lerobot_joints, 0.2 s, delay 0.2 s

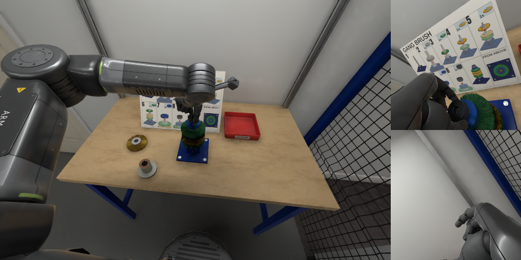R joints 8 63 47 135 -107 63 -87, 374 -338 491, 65 74 -17, 76 -61 22, 42, tips 15 7 125, 15 85 126, 6 43 74, -10 40 66, -21 39 60. L joints 105 23 -99 105 66 -95 108, 486 70 206, 0 0 -100, -89 -45 0, 18, tips 15 -23 124, 16 -68 125, 7 -43 68, -9 -40 60, -21 -40 55. Torso joints 332. Base. Head 7 46. Camera 79 8 574, 68 9 -73, 13 -99 0
{"right_j1.pos": 8.4, "right_j2.pos": 62.9, "right_j3.pos": 47.0, "right_j4.pos": 134.9, "right_j5.pos": -106.8, "right_j6.pos": 62.8, "right_j7.pos": -86.5, "right_grip.pos": 44, "right_thumb_x.pos": 15.3, "right_thumb_y.pos": 7.4, "right_thumb_z.pos": 124.6, "right_index_x.pos": 15.1, "right_index_y.pos": 85.3, "right_index_z.pos": 125.5, "right_middle_x.pos": 6.1, "right_middle_y.pos": 43.5, "right_middle_z.pos": 74.1, "right_ring_x.pos": -9.8, "right_ring_y.pos": 39.9, "right_ring_z.pos": 66.2, "right_little_x.pos": -21.2, "right_little_y.pos": 38.9, "right_little_z.pos": 59.8, "left_j1.pos": 104.5, "left_j2.pos": 22.7, "left_j3.pos": -99.0, "left_j4.pos": 104.9, "left_j5.pos": 66.0, "left_j6.pos": -94.9, "left_j7.pos": 107.6, "left_grip.pos": 18, "left_thumb_x.pos": 15.2, "left_thumb_y.pos": -23.4, "left_thumb_z.pos": 123.7, "left_index_x.pos": 15.8, "left_index_y.pos": -68.5, "left_index_z.pos": 124.7, "left_middle_x.pos": 6.6, "left_middle_y.pos": -43.4, "left_middle_z.pos": 67.6, "left_ring_x.pos": -9.5, "left_ring_y.pos": -40.0, "left_ring_z.pos": 60.5, "left_little_x.pos": -20.7, "left_little_y.pos": -39.9, "left_little_z.pos": 54.8, "t1.pos": 332.2, "forward.pos": 0.0, "left.pos": 0.0, "turn_left.pos": 0.0, "pan.pos": 7.3, "tilt.pos": 45.8}

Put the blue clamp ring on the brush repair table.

{"right_j1.pos": 8.3, "right_j2.pos": 63.2, "right_j3.pos": 45.7, "right_j4.pos": 135.4, "right_j5.pos": -106.8, "right_j6.pos": 62.1, "right_j7.pos": -87.0, "right_grip.pos": 44, "right_thumb_x.pos": 15.3, "right_thumb_y.pos": 7.2, "right_thumb_z.pos": 124.6, "right_index_x.pos": 15.2, "right_index_y.pos": 85.5, "right_index_z.pos": 125.5, "right_middle_x.pos": 6.1, "right_middle_y.pos": 43.3, "right_middle_z.pos": 74.8, "right_ring_x.pos": -9.8, "right_ring_y.pos": 39.9, "right_ring_z.pos": 65.5, "right_little_x.pos": -20.6, "right_little_y.pos": 38.9, "right_little_z.pos": 59.9, "left_j1.pos": 105.1, "left_j2.pos": 22.7, "left_j3.pos": -98.4, "left_j4.pos": 104.7, "left_j5.pos": 66.6, "left_j6.pos": -95.4, "left_j7.pos": 107.0, "left_grip.pos": 3, "left_thumb_x.pos": 16.3, "left_thumb_y.pos": -42.1, "left_thumb_z.pos": 118.8, "left_index_x.pos": 17.4, "left_index_y.pos": -51.0, "left_index_z.pos": 119.4, "left_middle_x.pos": 6.6, "left_middle_y.pos": -44.5, "left_middle_z.pos": 63.6, "left_ring_x.pos": -10.4, "left_ring_y.pos": -40.8, "left_ring_z.pos": 56.9, "left_little_x.pos": -21.1, "left_little_y.pos": -40.8, "left_little_z.pos": 51.4, "t1.pos": 332.3, "forward.pos": 0.1, "left.pos": -0.1, "turn_left.pos": 0.0, "pan.pos": 7.2, "tilt.pos": 45.7}
